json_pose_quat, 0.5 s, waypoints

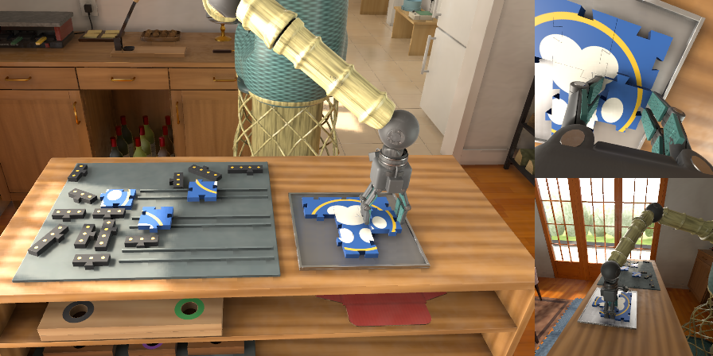R 736 227 37, 0 0 -100, -7 100 0, 72. Base. Camera 1680 -42 725, -85 -2 -53, -3 100 2
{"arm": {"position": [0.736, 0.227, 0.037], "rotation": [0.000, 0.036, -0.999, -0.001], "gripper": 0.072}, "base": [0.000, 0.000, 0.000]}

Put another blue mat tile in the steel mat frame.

{"arm": {"position": [0.736, 0.227, 0.041], "rotation": [-0.001, 0.036, -0.999, -0.001], "gripper": 0.070}}
